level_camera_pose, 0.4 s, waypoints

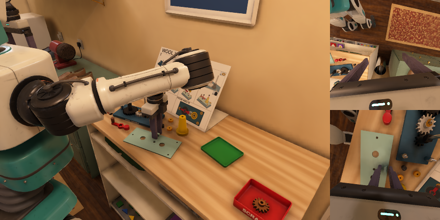R -54 596 736, 0 100 0, 48 1 88, 27. L -630 321 949, 0 100 0, -89 0 46, 128. Base. Camera 1454, -2 54 84, 100 3 0
R486649434500600500548501588027 L343580487500600500411500546128 B500500500

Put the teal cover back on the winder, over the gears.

R486649434500600500548500588000
